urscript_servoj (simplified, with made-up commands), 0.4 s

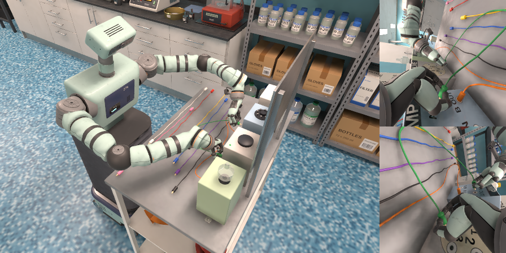R joints 91 31 -69 73 97 -52 -25, 632 59 35, 46 0 -89, -1 100 0, 4, tips 14 27 91, 15 48 91, 5 38 52. L joints 77 66 -49 85 124 -71 -48, 630 215 105, 46 1 -89, -1 100 0, 3, tips 14 -27 90, 15 -49 91, 5 -38 53. Torso joints 188. Base. Camera 886 -606 864, -39 62 -68, 84 54 1
right: servoj([1.5955, 0.5388, -1.2115, 1.2692, 1.6894, -0.9139, -0.4447])
right: rq_move(244)
right: set_thumb([0.014, 0.027, 0.091])
right: set_index([0.015, 0.048, 0.091])
right: set_middle([0.005, 0.038, 0.052])
left: servoj([1.3479, 1.1446, -0.8638, 1.4753, 2.1706, -1.2315, -0.8406])
left: rq_move(245)
left: set_thumb([0.014, -0.027, 0.090])
left: set_index([0.015, -0.049, 0.091])
left: set_middle([0.005, -0.038, 0.053])
set_torso([0.188])
set_base([0.000, 0.000, 0.0000])

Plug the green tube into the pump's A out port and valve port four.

right: servoj([1.6005, 0.5047, -1.1969, 1.1939, 1.7287, -0.9273, -0.4960])
right: rq_move(255)
right: set_thumb([0.015, 0.032, 0.088])
right: set_index([0.016, 0.044, 0.089])
right: set_middle([0.005, 0.038, 0.053])
left: servoj([1.3708, 1.1180, -0.8726, 1.4158, 2.1826, -1.2615, -0.8412])
left: rq_move(255)
left: set_thumb([0.015, -0.032, 0.089])
left: set_index([0.016, -0.044, 0.089])
left: set_middle([0.005, -0.037, 0.054])
set_base([0.000, 0.000, 0.0003])
